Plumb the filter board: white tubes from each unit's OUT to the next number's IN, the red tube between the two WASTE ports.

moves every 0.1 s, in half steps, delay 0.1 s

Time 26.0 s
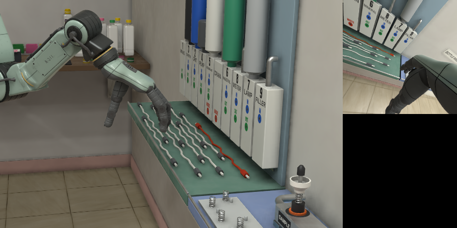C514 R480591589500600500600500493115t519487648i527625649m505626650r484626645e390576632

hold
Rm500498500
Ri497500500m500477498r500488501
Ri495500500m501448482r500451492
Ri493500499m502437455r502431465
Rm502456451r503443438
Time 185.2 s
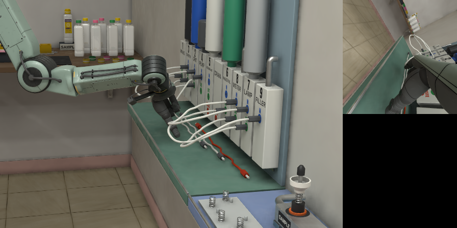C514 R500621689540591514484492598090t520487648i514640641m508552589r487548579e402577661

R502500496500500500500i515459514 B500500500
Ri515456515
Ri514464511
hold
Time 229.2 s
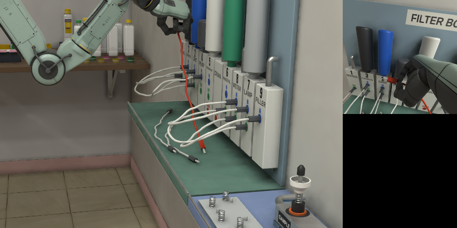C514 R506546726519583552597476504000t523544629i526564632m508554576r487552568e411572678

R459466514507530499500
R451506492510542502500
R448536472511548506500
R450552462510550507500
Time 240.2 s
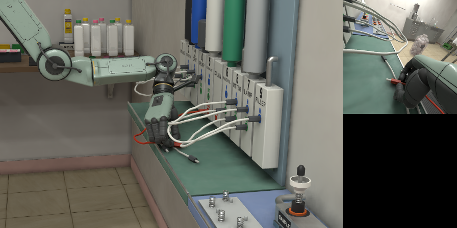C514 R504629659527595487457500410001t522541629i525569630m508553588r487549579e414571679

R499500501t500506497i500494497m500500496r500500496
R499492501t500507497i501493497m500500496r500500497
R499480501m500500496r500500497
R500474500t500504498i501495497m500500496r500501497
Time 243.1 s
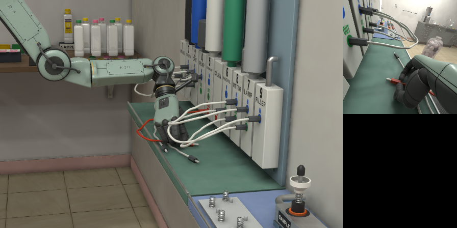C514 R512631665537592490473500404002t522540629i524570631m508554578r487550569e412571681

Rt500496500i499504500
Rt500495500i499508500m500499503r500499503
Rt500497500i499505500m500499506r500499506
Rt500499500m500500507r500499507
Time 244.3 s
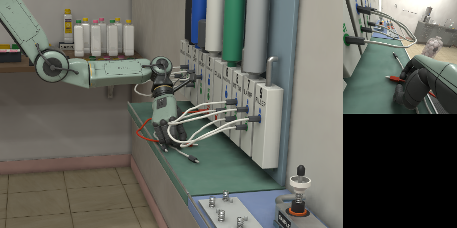C514 R510631666537592490473500404009t522537629i523577631m508552589r487548580e410573680

hold
hold
hold
R499500496t500502500i500496500
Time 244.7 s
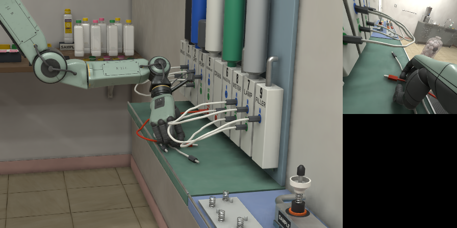C514 R509631666537592490473500404009t522537629i523577631m508552589r487548580e409573680

R497502491t500504500i501494500
R499504490
R499504490i501494500
Ri500495500
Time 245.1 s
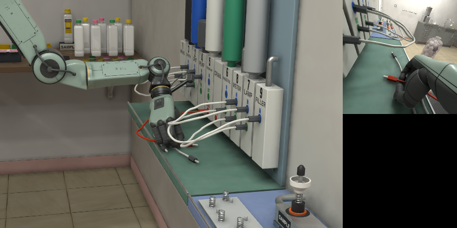C514 R509631665537592490473500404002t522540629i524571631m508552589r487548580e409574680

Rt500502500i500495500
Rt500503500i501494500
Rt500504500i501494499
Rt500505500i501494499
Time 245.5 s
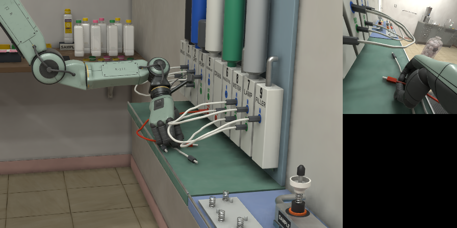C514 R509631664537592490473500404000t522542629i525565632m508552589r487548580e409574679

Rt500505500i500499499
R501494501t500501499i500498498
R500486500t500504498i501494497m500500499r500500499
R500476500t501506496i502491495m500500496r500500496
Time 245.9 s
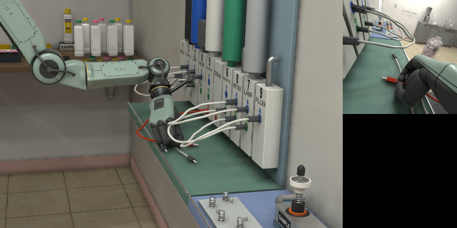C514 R509630664537592490473500404000t522544629i525565632m508552589r487548580e409574679

R500472500t501508496i502490495
R500482500m500500496r500500496
Rm500500496r500500497
Rm500500496r500500497
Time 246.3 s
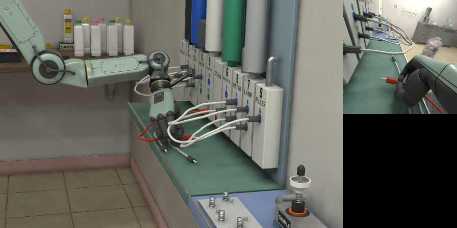C514 R509626664537592490473500404000t523544629i525563631m508553584r487549575e408574679

Rm500500496r500501497
Rm500500496r500501497
R499498501m500500496r500501497
R499496501r500501497
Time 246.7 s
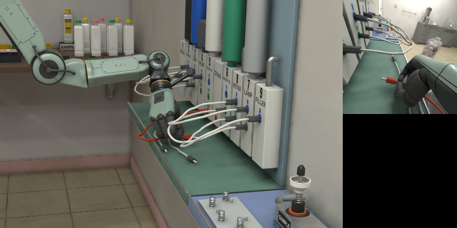C514 R509626664537592490473500404000t523544629i525563631m508553579r487550571e408574679

R500492500499498499500m500501498
R505486509499492499500m500501498r500501498
R514480523500484500500r500501499
R526474542500474500500
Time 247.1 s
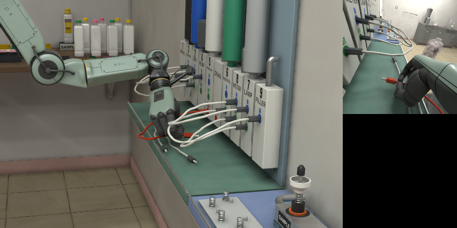C514 R510624666538592491477500403000t523544629i525563631m508554576r487551568e408574680

R538468560500464500500
R539472559500466500500
R534480542501474499500
R525490523501484499500
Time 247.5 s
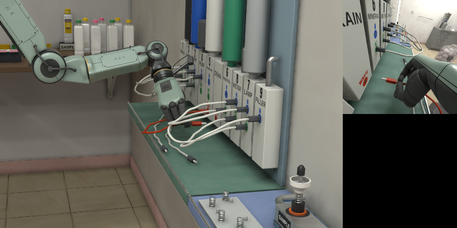C514 R518617678539592501503500400000t523544629i525563631m508554576r487551568e409573682

R515496510
R507500502500498500500
hold
R500500500
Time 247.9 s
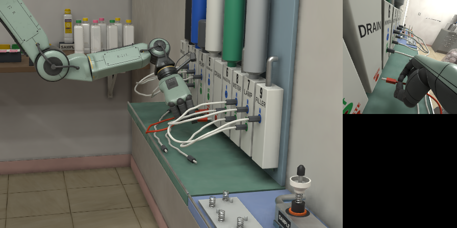C514 R520617679539592502506500400000t523544629i525563631m508554576r487551568e410572683

hold
hold
R503500500500500497500
R507500502
R513500505
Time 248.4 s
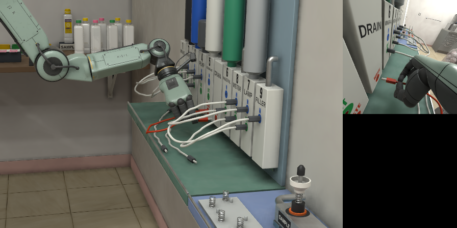C514 R521617680540592503506500400000t523544629i525563631m508554576r487551568e410572683

R518498505
R520498503
R517500503
R521498505501500499500
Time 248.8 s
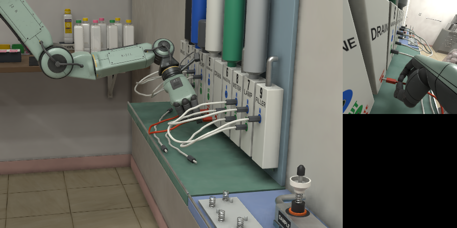C514 R525617681540592502506500400000t523544629i525563631m508554576r487551568e414570684

R525498506
R528500506
R532498508
R531496509
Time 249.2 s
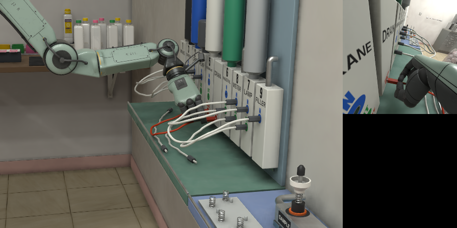C514 R529617681540592503506500400000t520545628i525563631m508554576r487551568e418567685

R525498506
hold
hold
R522500506500498500500t503506498i501492496
Rt503504499i501494497m500500501r500500501
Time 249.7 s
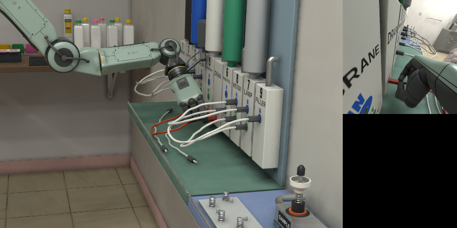C514 R529617682541591503506500400000t520545627i525564631m508554576r487551568e419566685

R521498505t503503500i501495498m500500503r500500502
R510498502t503500500i500499498m500499505r500499504
R500498500t503496501i499506499m500497506r500499506
R500500500t503493501i499510499m500500506r500499507
Rt503493501i499510500m500500504r500499507
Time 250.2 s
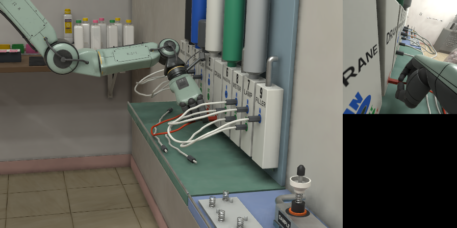C514 R529617682541591503507501400000t520543628i525568630m508551582r487550573e417567685

Rt502493501i499505500m500500503r500498505
Rt503494502m499500506r500499503
hold
Rt502499501m500501503
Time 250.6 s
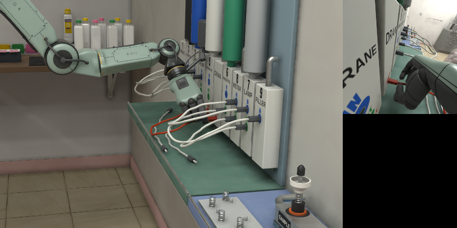C514 R529617681541591503507501400008t523536629i524575630m508552588r487548579e418567685

Rt499502500
R497496500t499499499i500504500
R497490500
R492480500496494501500
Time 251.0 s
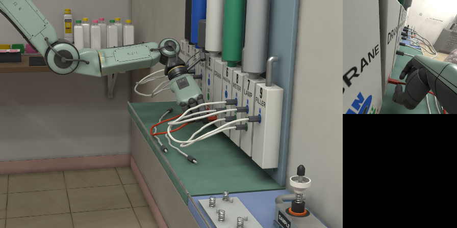C514 R529616682541591503507501400010t523536629i524577630m508552590r487549580e418567685

R484468498493486504500
R472464491487474507500
R458468482481462509500
R448482477477456511500
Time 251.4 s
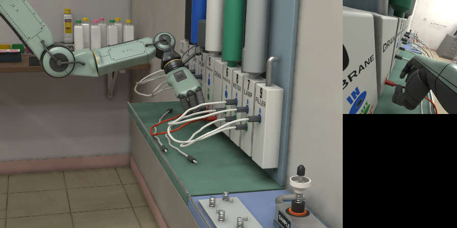C514 R523609680535593502526492404012t522535628i524579630m508553590r487549580e409573682

R448492477476456512500
R455500476476456515500
R465504478475456518500
R471508481474458519500
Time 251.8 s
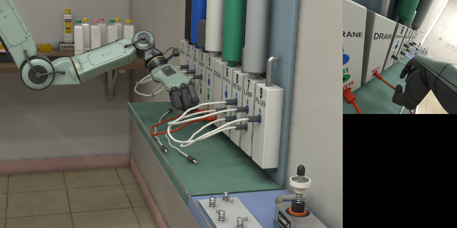C514 R512608674525597494558480421012t522534628i524579630m508553590r487549580e396580677

R472510479474458519500
R472512477477458519500
R471512472478456518500
R471512469477456516500
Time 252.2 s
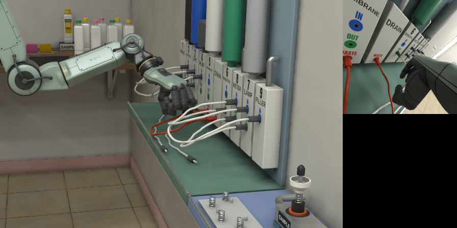C514 R507610670516597484580478444012t522534628i524579630m508553590r487549580e388583673

R471512467475456518500
R473512465475456518500
R474512464477458519500
R477512464477458519500
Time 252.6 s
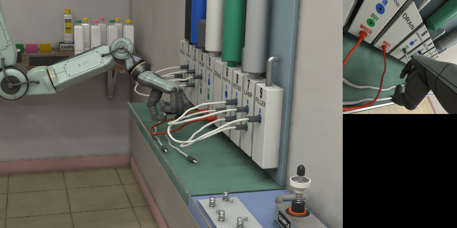C514 R500613661510595469597484482012t522534628i524579630m508553590r487549580e381585670

R477512464477456516500
R481518471477458516500
R484526483477460516500
R492524494484468512500
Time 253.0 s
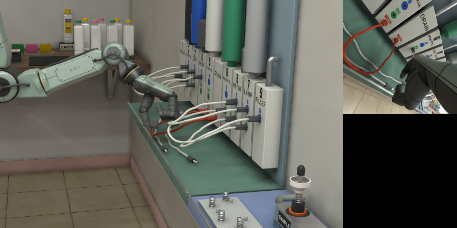C514 R495617654510589456599497516012t522534628i524579630m508553590r487549580e377585668

R497518500493484507500
R499510501
R499504501
hold
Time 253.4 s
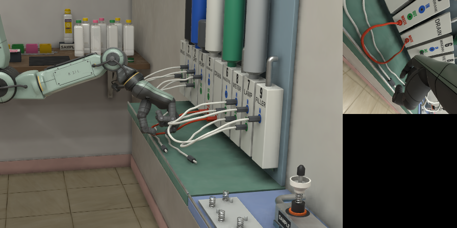C514 R495619654511588454597500523012t522534628i524579630m508553590r487549580e376586667

hold
R500508503
R498516507
R498528513
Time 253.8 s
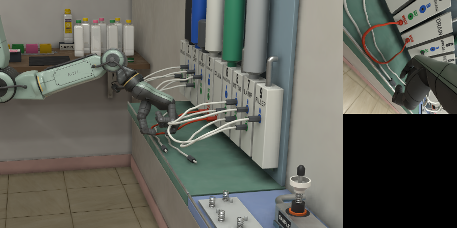C514 R495622655511588454597500523012t522534628i524579630m508553590r487549580e376586667

R498536516
R497536511
R497530506
R499520501
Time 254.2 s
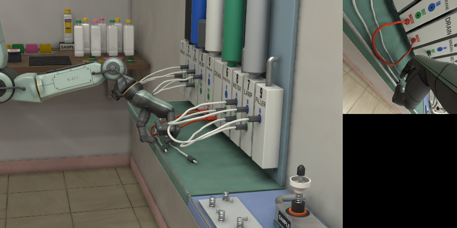C514 R494629657510588454597500523012t522534628i524579630m508553590r487549580e374586668

R500512500
hold
hold
hold
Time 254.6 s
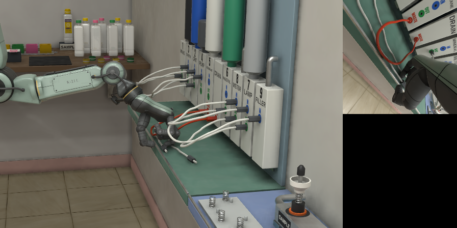C514 R494630657511588454597500523012t522534628i524579630m508553590r487549580e374586668

R501502501t500503500i500497500
R504504502t500504500i500495500
hold
R503502500i501495500
Rt500501500i501495500
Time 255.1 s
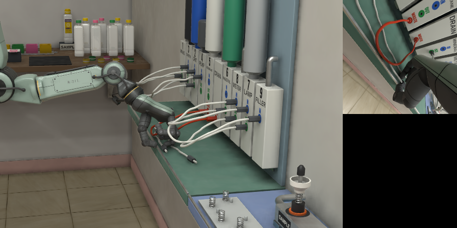C514 R495630657511588454597500523006t523538628i524574630m508553590r487549580e375586668

R501504501t500497500
Ri501495500
R500504500i500495500
Ri500495500
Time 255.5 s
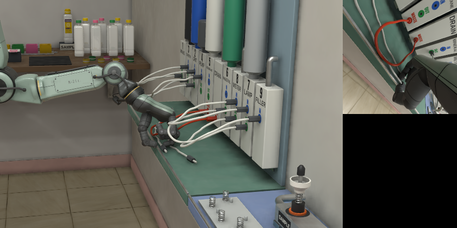C514 R496630657511588454597500523006t522535628i524569631m508553590r487549580e375586668

Ri501495500
Ri501495500
Ri501495500
R496502498i501495499
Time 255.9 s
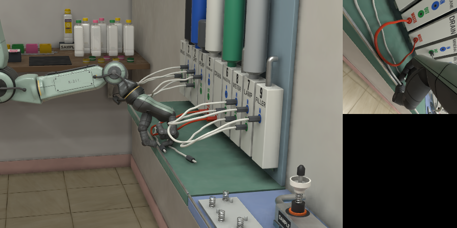C514 R496630657511588454597500523004t523535628i525565631m508553590r487549580e375586668

Ri501495499
R494500497i500499499
R493498498t500503499i500497498m500500499r500500499
R493500498t500501500i499500500m499500500r500499500
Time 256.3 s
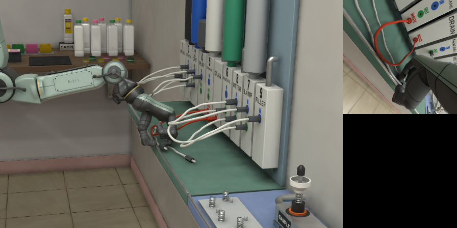C514 R495630657511588454597500523003t523536628i525563630m508553589r487549580e375586668

R496500498t500504501r500500501
Rt500504501r500500501
R500500500t500505500
R500496500t500506500
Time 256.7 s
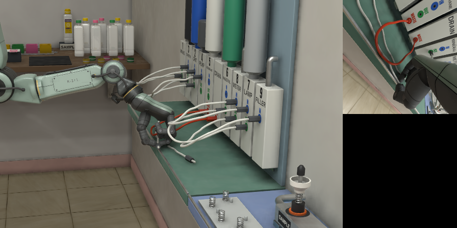C514 R494629657511588454597500523000t523540629i525563630m507553590r487548580e374586668

R500488500t500506499
R504480502t500506499
R507476502t500506499
Rt500503499
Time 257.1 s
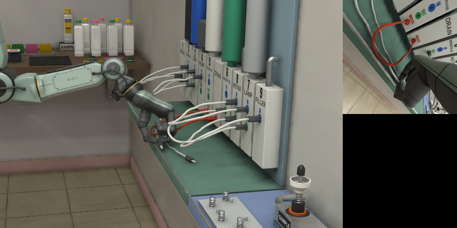C514 R495626657511588454597500523000t522544630i525564631m507553590r487548580e376586668

R503496500t500504497i501496498m500500499r500500499
R500500500t500507496i501493496m501500496r500500496
Rt501509495i502491495
Rm500500496r500500496
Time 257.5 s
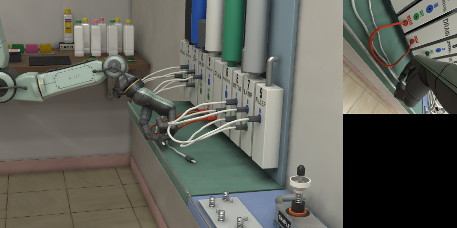C514 R495625657511588454597500523000t522544629i525564631m508553586r487548577e376586668

Rm500500496r500500497
Rm500500496r500500497
Rm500500496r500500497
R500496500m500500496r500501497
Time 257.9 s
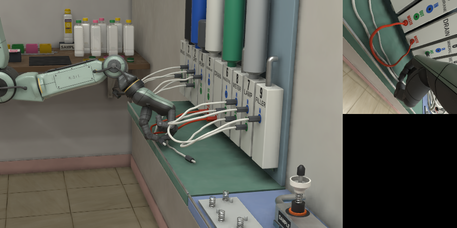C514 R495625657511588454597500523000t523544629i526563631m508553581r487549572e376586668

R500488500m500500496r500501497
R495474491500504500500m500500497r500501497
R485460478500508500500m500501497r500501497
R473444460500512500500
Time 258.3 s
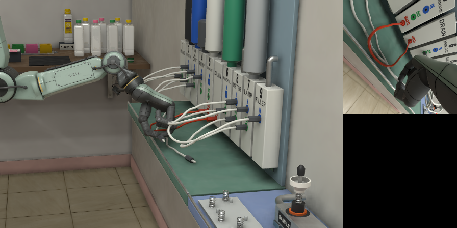C514 R493618654509588453598500519000t523544629i526563631m508554576r487550568e376586668

R461434444500514500500r500502499
R457428434500514500500
R458426430499516501500
R462428425499518501500
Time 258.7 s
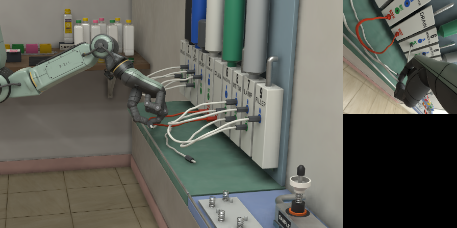C514 R483603640504588453600499508000t523544629i526563631m508554576r487552568e373586666

R468432426499518501500
R476438437499516501500
R484446457500512503500
R492462477
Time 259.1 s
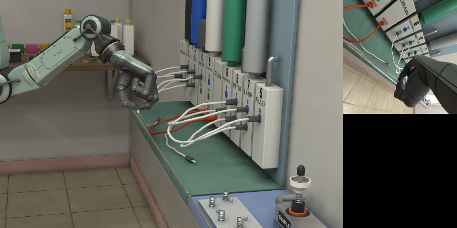C514 R478590628499588453600500498000t523544629i526563631m508554576r487552568e378585664

R499476493499504501500
R500486500499500501500
R501486501499494501500
R507482504497480503500
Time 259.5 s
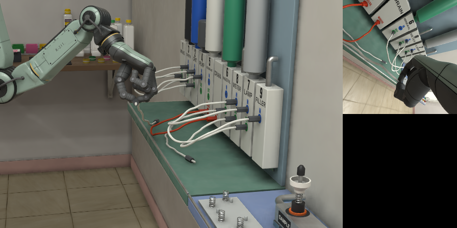C514 R478587628499588452600501499000t523544629i526563631m508554576r487552568e380585663

R517480512494464505500
R531486521493454510500
R540496531493450510500
R546502534494448508500
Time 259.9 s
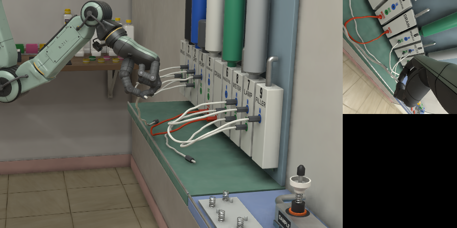C514 R486584633512585449593509536000t523544629i526563631m508554576r487552568e386583661

R547504535494448508500
R547504535494448508500
R547504535494448508500
R547506535494450508500
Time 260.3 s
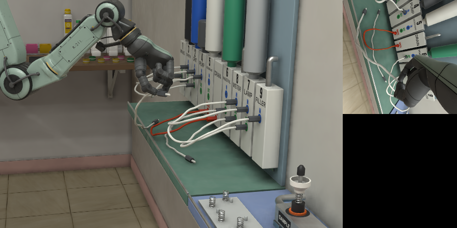C514 R496585640524584451575516565000t523544629i526563631m508554576r487552568e395580659

R548508537494450508500
R548510537494448508500
R547510535494448508500
R549510534494448508500
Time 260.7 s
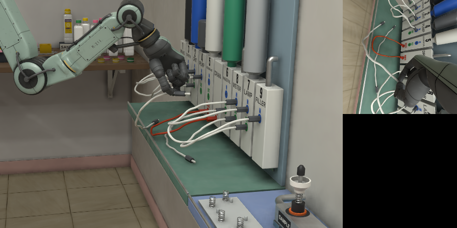C514 R507587648536583458543525587000t523544629i526563631m508554576r487552568e406575658

R550510533494448508500
R550510533495450510500
R549510531494450511500
R547508527493450510500
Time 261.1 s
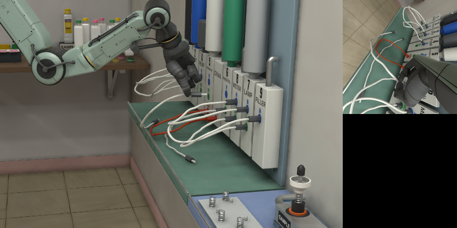C514 R519590656544585470505531595000t523544629i526563631m508554576r487552568e420566657

R546508523494452508500
R536504515497466506500
R522500506499484501500
R508498503500494500500
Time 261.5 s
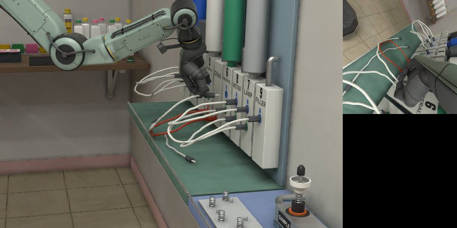C514 R527591660547586479479534592000t523544629i526563631m508554576r487552568e431558657

R501498501
hold
hold
hold
